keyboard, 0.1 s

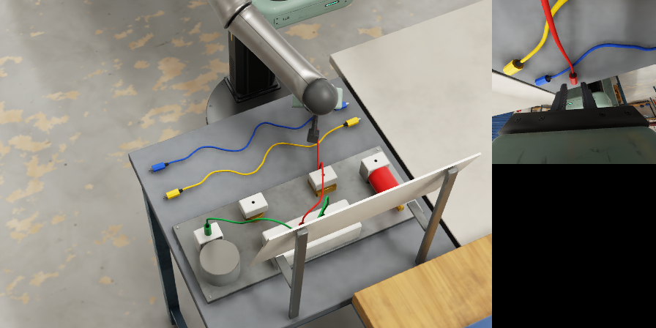R 157 1531 1228, 3 79 62, -100 0 4, 26. Camera 1566, 0 83 56, 100 0 0

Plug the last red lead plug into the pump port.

> f5 x1
